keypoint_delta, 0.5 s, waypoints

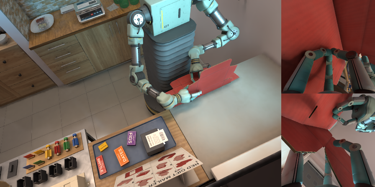R 228 927 609, 84 32 44, 16 -92 36, 36, tips 0 -29 147, 21 12 145, -21 12 145. L 271 1006 730, 4 59 -81, 39 -75 -53, 3, tips 0 15 146, 5 5 141, -6 0 145. Base. Camera 1802, -13 82 56, 99 16 0

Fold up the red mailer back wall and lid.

R491502525503516478489498526t500492499i508505501m492505501 L501506498498506504502499499t500496499i502489503m503500499 B500500500
